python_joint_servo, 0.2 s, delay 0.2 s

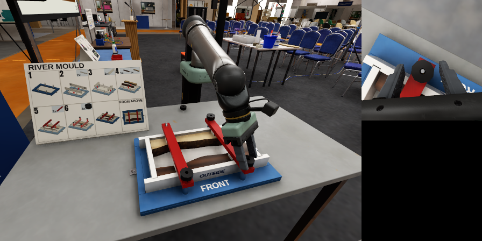R joints 34 76 48 46 -31 51 -41, 803 -162 98, 38 23 -89, 54 -84 1, 52. Torso joints 584. Base. Camera 1081 -446 437, -81 24 -53, 27 96 3
arm.servo_j([0.591, 1.326, 0.833, 0.801, -0.544, 0.886, -0.720])
arm.gripper.move(0.052)
torso.move(0.584)
base.move(0.000, 0.000, 0.000)

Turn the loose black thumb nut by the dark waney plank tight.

arm.servo_j([0.575, 1.383, 0.884, 0.679, -0.527, 1.000, -0.891])
